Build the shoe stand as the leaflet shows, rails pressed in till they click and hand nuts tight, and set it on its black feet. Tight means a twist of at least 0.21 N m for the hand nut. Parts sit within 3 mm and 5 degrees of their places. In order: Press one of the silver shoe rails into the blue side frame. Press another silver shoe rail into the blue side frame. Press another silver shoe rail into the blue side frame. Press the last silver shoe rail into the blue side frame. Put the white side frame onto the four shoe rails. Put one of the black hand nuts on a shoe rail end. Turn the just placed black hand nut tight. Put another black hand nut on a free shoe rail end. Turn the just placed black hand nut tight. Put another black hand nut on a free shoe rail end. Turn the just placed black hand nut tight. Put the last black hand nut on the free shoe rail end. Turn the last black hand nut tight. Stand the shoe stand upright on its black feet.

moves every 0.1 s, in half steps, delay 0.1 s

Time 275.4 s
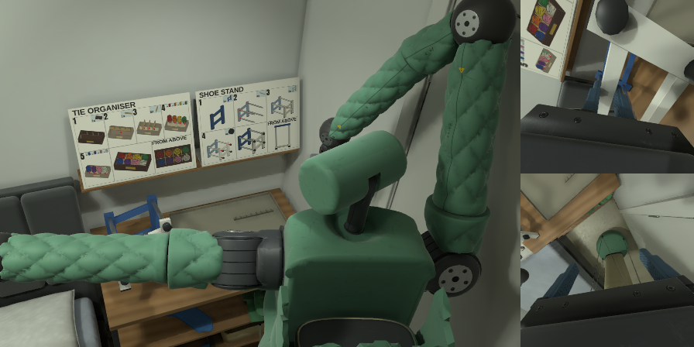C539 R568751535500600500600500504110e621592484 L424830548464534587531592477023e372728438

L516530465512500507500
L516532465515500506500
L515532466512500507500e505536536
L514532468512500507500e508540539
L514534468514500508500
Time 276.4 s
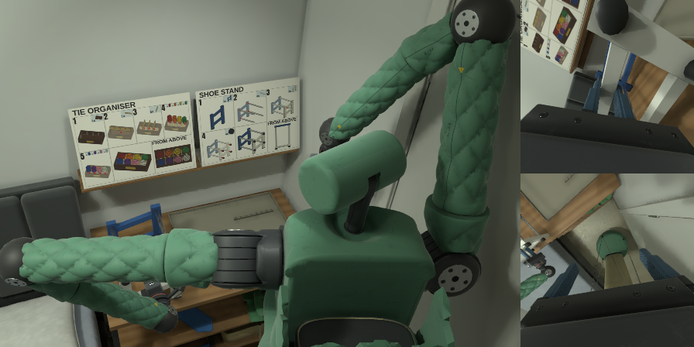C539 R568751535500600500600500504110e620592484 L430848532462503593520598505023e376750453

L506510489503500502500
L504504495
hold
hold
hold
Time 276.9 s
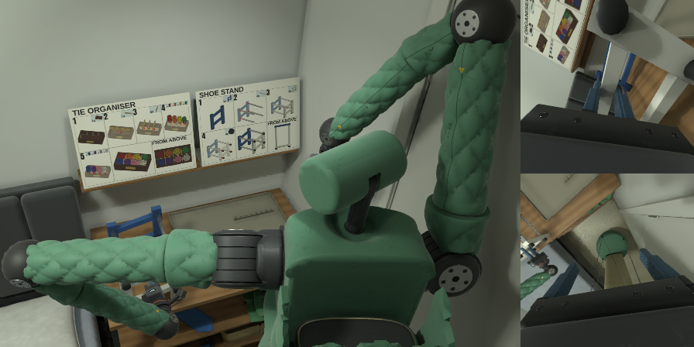C539 R568751535500600500600500504110e620592484 L431850530462500593519598507023e376753455

L501498498
L501500498
L501502498
L503502500
L503502500
L501496498498500499500
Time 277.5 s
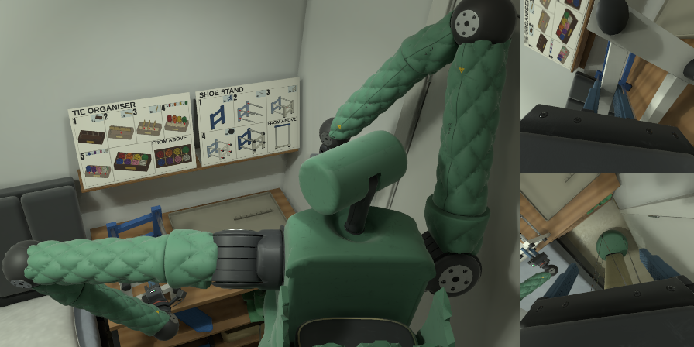C539 R568751535500600500600500504110e620592484 L431851530462500593519598508023e377753455

hold
hold
hold
hold
hold
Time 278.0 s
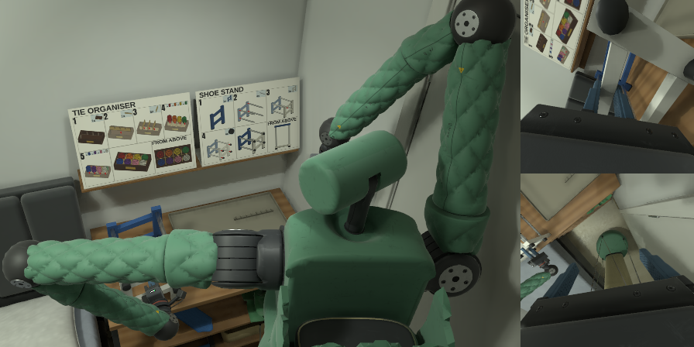C539 R568751535500600500600500504110e620592484 L431851530462500593519598508023e377753455

L503496500500498500537
hold
hold
hold
hold
hold
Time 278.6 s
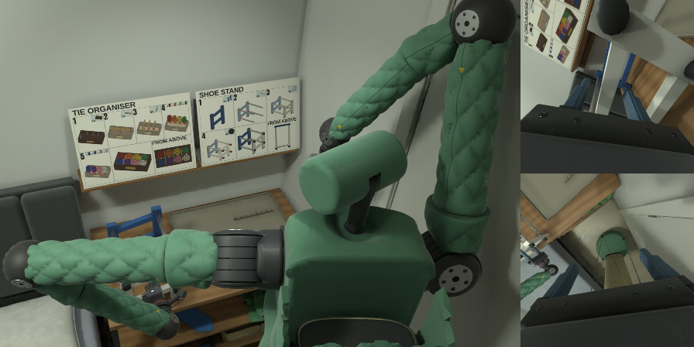C539 R568751535500600500600500504110e620592484 L431851530462500592519598508060e377753455

L503496492
L509496482
L514494468
L521492456
L524490448
L522490447
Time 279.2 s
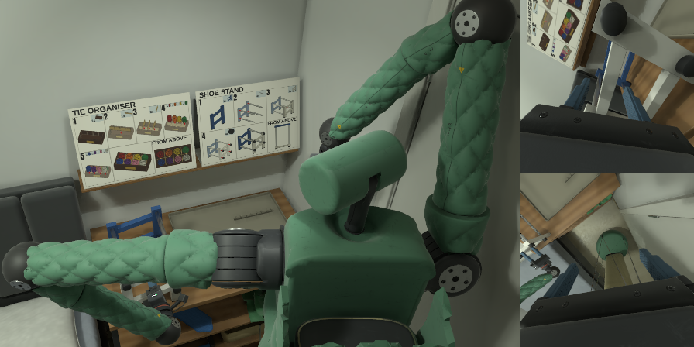C539 R568751535500600500600500504110e620592484 L434850523462500592519598508060e377754453

L522492447
L525492446
L523492452
L518494463
L511496476e502504504
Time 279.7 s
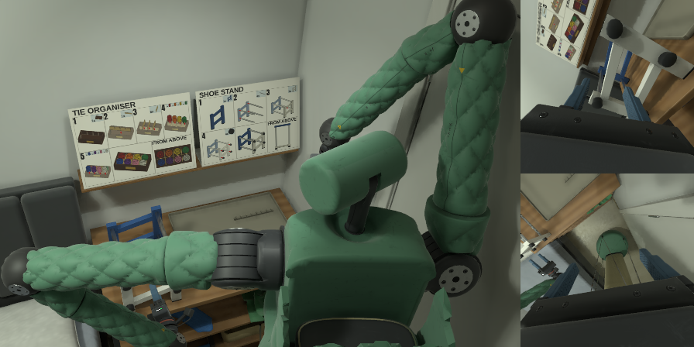C539 R568751535500600500600500504110e620592484 L440848509462500592519598508060e377756451

L507496488e501500506
hold
hold
hold
hold
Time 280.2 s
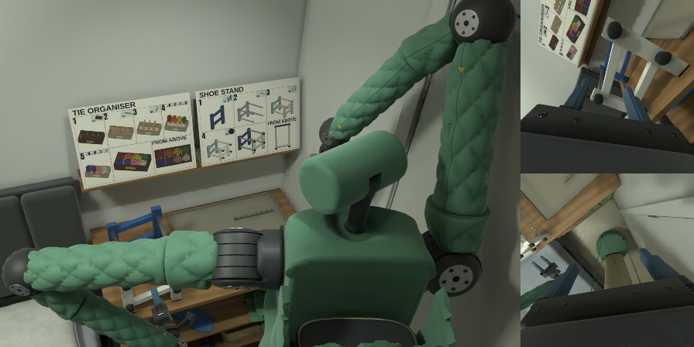C539 R568751535500600500600500504110e620592484 L440848507462500592519598508060e377756451

hold
hold
hold
hold
hold
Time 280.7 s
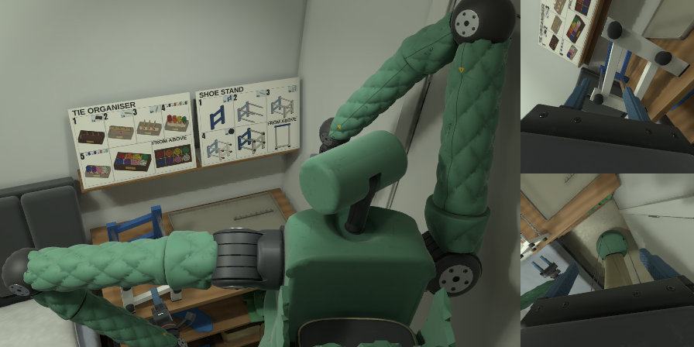C539 R568751535500600500600500504110e620592484 L440848507462500592519598508060e377756451

hold
hold
hold
hold
hold
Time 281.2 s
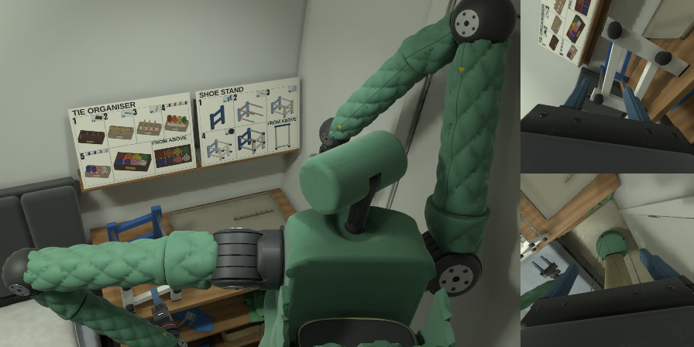C539 R568751535500600500600500504110e620592484 L440848507462500592519598508060e377756451

done
